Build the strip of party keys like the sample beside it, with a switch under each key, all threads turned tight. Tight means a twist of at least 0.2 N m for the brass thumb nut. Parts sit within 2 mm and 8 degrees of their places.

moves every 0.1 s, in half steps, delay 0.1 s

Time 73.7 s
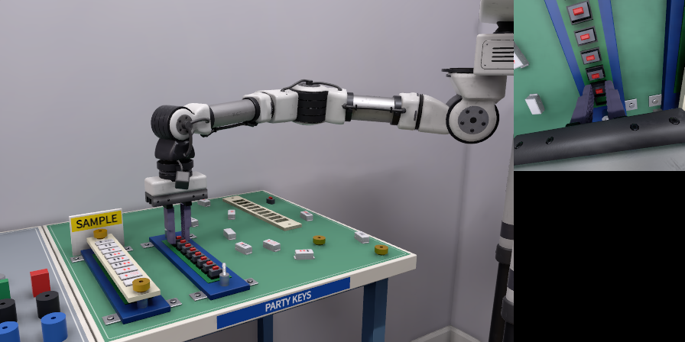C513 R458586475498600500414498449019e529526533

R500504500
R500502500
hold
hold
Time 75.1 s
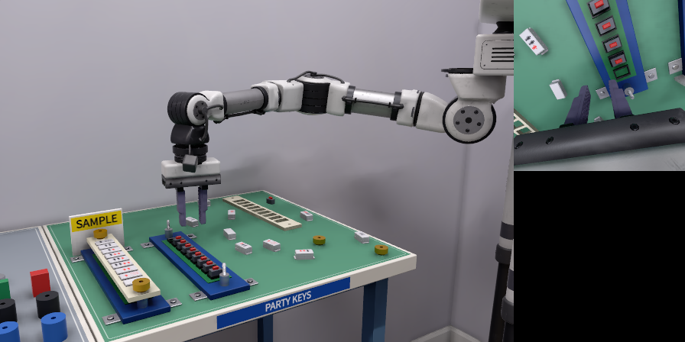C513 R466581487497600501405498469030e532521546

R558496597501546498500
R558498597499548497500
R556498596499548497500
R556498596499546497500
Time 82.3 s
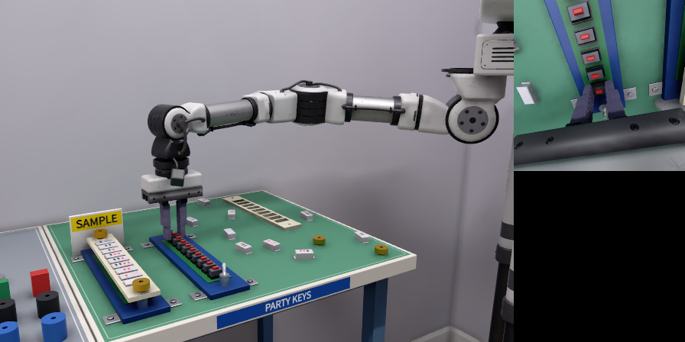C513 R455586480497600500414498449019e529526534

hold
R500506500500502500511
R500504500
R500502500500500500500
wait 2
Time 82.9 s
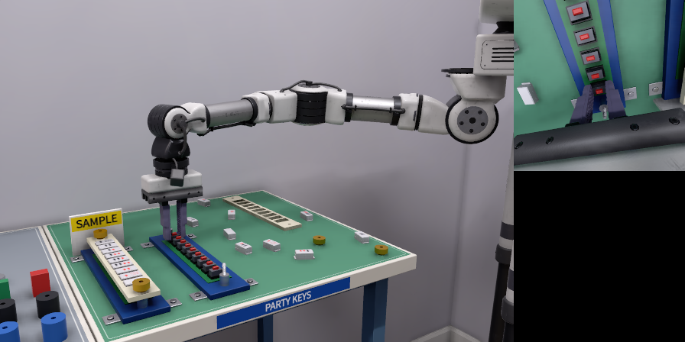C513 R455586480497600501414498449027e529526534

hold
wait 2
R499482502
R499464506500498500500
R501454528502496501500
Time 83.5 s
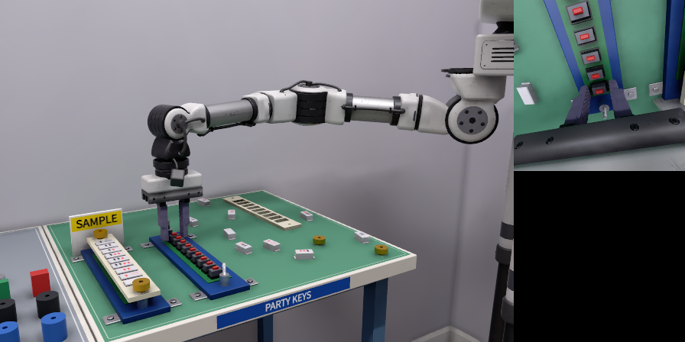C513 R455586480497600500414498449030e529526534

R505460556504494502500
R508472590504492502500
R510486613504490502500
R509494622504490502500
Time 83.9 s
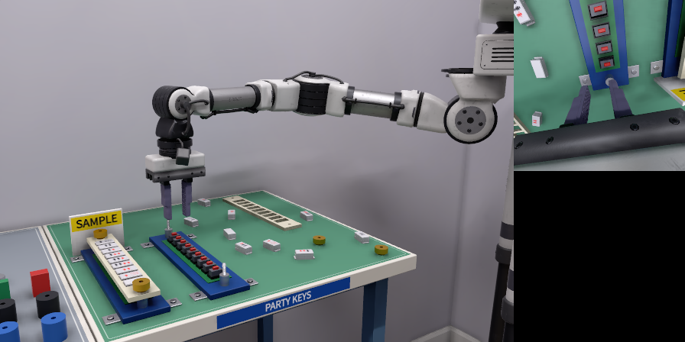C513 R456577491496600502416498446030e531521543

R509498622505490503500
R512500621505490503500
R512500621505490503500
R511500623504490502500
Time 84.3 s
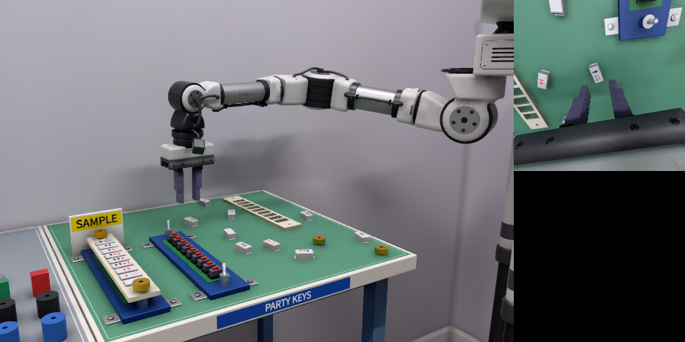C513 R459577516494600506420499440030e539519561

R510502620504490502500
R510508608504490502500
R507514591505490503500
R506522568
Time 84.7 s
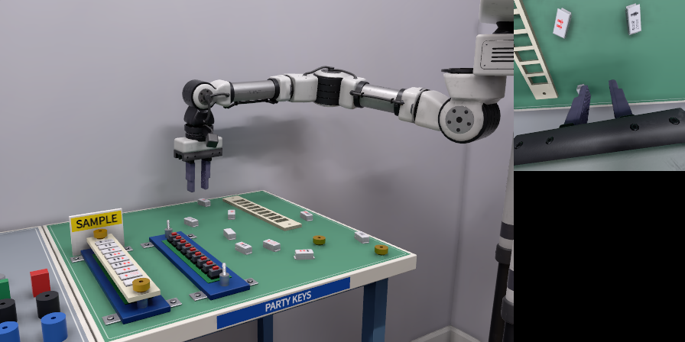C513 R461577541492599508425500434030e548519574

R504526545504496502500
R502526523
R500520509500498500500
R501510503
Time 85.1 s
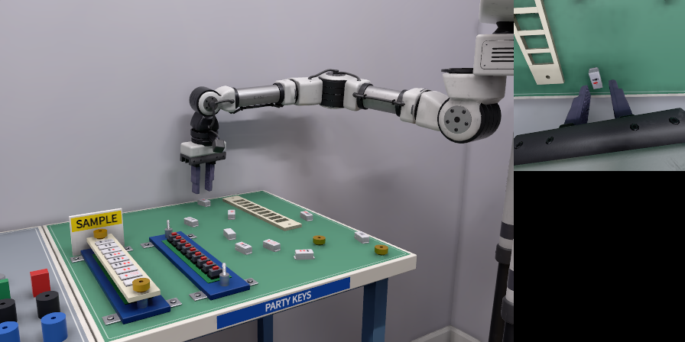C513 R462582552491599510427500431030e552521579

hold
hold
hold
R501502503
R500504504500502500500
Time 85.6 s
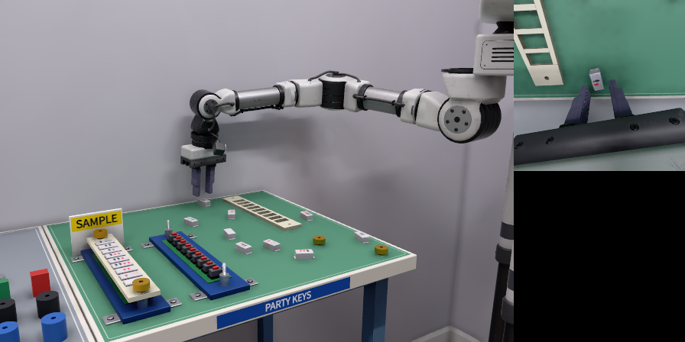C513 R462584552491599510428500431030e552521579

R502508505
R501512503500502500500
R501518503
R500522500
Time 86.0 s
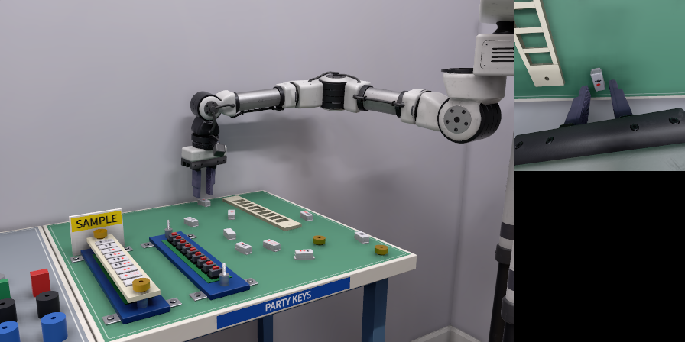C513 R462585553491599510427500432030e552522579

R500518500
R501512498
R500506500
hold
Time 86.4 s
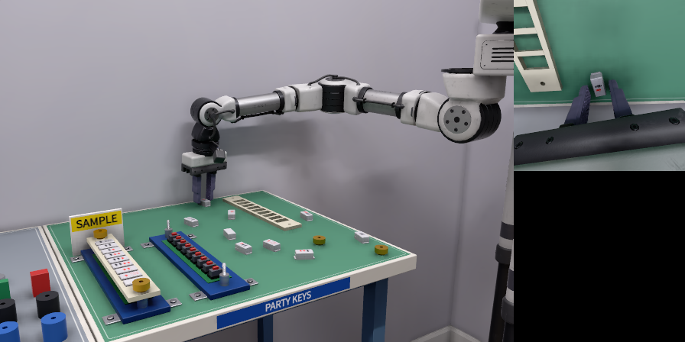C513 R462589553491599510427500432030e552524580

hold
R500500500500500500492
hold
hold
